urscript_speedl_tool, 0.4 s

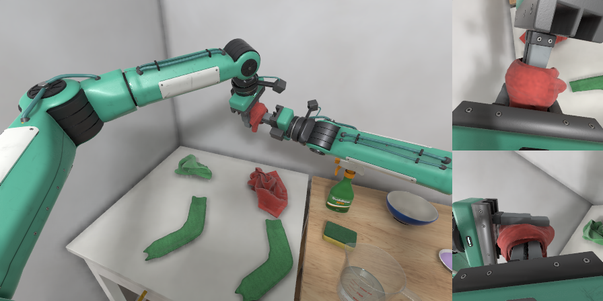R 83 249 602, -80 -7 59, 34 76 55, 4. L 80 268 615, 22 88 42, -55 47 -69, 41. Base. Head 12 32. Camera 1403, 0 53 85, 100 0 0

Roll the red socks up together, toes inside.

speedl(in_tool([0.000, -0.001, -0.011, 0.00, 0.00, 0.00]), a=5) # right
rq_move(245) # right
speedl(in_tool([0.000, 0.001, 0.001, 0.00, 0.00, 0.00]), a=5) # left
rq_move(161) # left
set_base([0.000, 0.000, 0.000])
set_head([0.00, 0.00])
